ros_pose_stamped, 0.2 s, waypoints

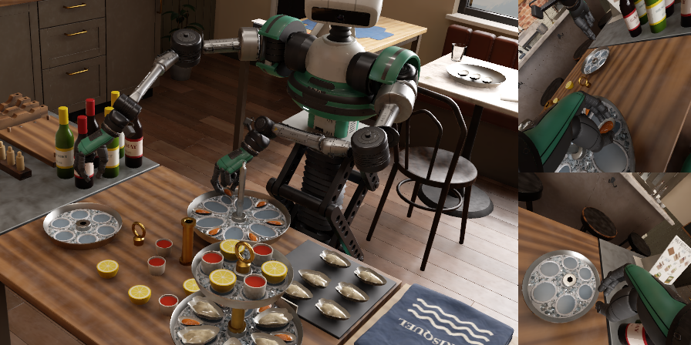R 659 -370 138, -1 0 -100, 87 -50 -1, 16, tips 15 31 124, 24 62 125, 7 62 125, -10 40 66, -21 39 60. L 383 -99 102, 0 1 -100, -86 51 0, 22, tips 15 -27 124, 23 -64 125, 6 -65 125, -10 -41 61, -22 -40 55. Base. Camera 1738 945 1061, -73 -50 -46, -60 79 9
right_pose: {position: {x: 0.6585, y: -0.3698, z: 0.1378}, orientation: {x: -0.865, y: -0.502, z: 0.005, w: 0.003}}
right_gripper: {position: 0.0160}
right_thumb: {thumb_x: 0.0148, thumb_y: 0.0314, thumb_z: 0.1244}
right_index: {index_x: 0.0236, index_y: 0.0624, index_z: 0.1253}
right_middle: {middle_x: 0.0068, middle_y: 0.0624, middle_z: 0.1254}
right_ring: {ring_x: -0.0096, ring_y: 0.0398, ring_z: 0.0658}
right_little: {little_x: -0.0211, little_y: 0.0389, little_z: 0.0597}
left_pose: {position: {x: 0.3829, y: -0.0993, z: 0.1018}, orientation: {x: -0.496, y: 0.868, z: 0.003, w: 0.001}}
left_gripper: {position: 0.0224}
left_thumb: {thumb_x: 0.0152, thumb_y: -0.0270, thumb_z: 0.1242}
left_index: {index_x: 0.0235, index_y: -0.0641, index_z: 0.1251}
left_middle: {middle_x: 0.0063, middle_y: -0.0648, middle_z: 0.1251}
left_ring: {ring_x: -0.0096, ring_y: -0.0412, ring_z: 0.0612}
left_little: {little_x: -0.0217, little_y: -0.0403, little_z: 0.0553}
base: {forward: 0.0000, left: 0.0000, turn_left: 0.000}

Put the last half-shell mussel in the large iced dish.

right_pose: {position: {x: 0.6589, y: -0.3703, z: 0.1377}, orientation: {x: -0.865, y: -0.502, z: 0.005, w: 0.004}}
right_gripper: {position: 0.0155}
right_thumb: {thumb_x: 0.0151, thumb_y: 0.0314, thumb_z: 0.1244}
right_index: {index_x: 0.0245, index_y: 0.0625, index_z: 0.1252}
right_middle: {middle_x: 0.0068, middle_y: 0.0621, middle_z: 0.1254}
right_ring: {ring_x: -0.0097, ring_y: 0.0400, ring_z: 0.0655}
right_little: {little_x: -0.0213, little_y: 0.0394, little_z: 0.0593}
left_pose: {position: {x: 0.3833, y: -0.0991, z: 0.1017}, orientation: {x: -0.496, y: 0.868, z: 0.003, w: 0.000}}
left_gripper: {position: 0.0082}
left_thumb: {thumb_x: 0.0152, thumb_y: -0.0325, thumb_z: 0.1225}
left_index: {index_x: 0.0232, index_y: -0.0620, index_z: 0.1246}
left_middle: {middle_x: 0.0062, middle_y: -0.0637, middle_z: 0.1247}
left_ring: {ring_x: -0.0097, ring_y: -0.0413, ring_z: 0.0613}
left_little: {little_x: -0.0215, little_y: -0.0403, little_z: 0.0552}
base: {forward: 0.0000, left: 0.0003, turn_left: 0.000}
